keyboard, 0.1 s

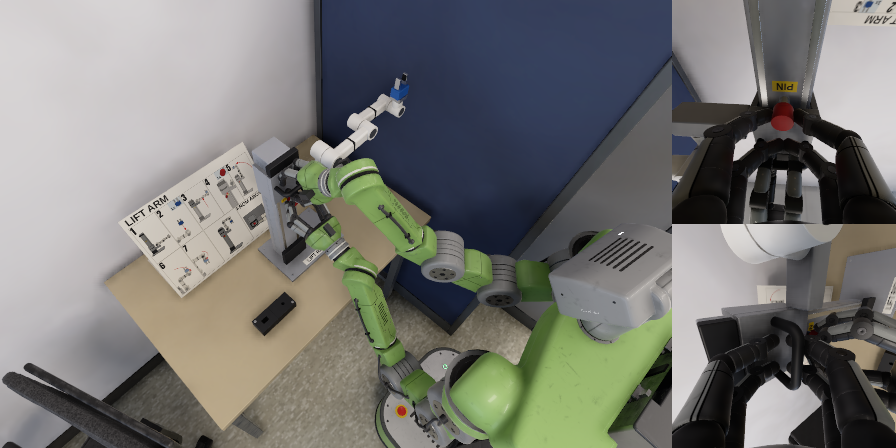R -89 717 594, -59 63 50, 48 77 -41, 6, tips 18 -12 145, 18 10 145, -18 10 145, -18 -13 147. L -86 774 589, -66 -34 68, -72 -1 -70, 19, tips 19 16 146, 18 -19 147, -18 -6 143, -18 6 143. Base. Camera 1860, 2 83 55, 100 -2 0

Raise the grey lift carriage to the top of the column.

R> d1 f3 s2 z9 thumb 0 -3 0 index 0 2 1 middle 0 2 1 L> a1
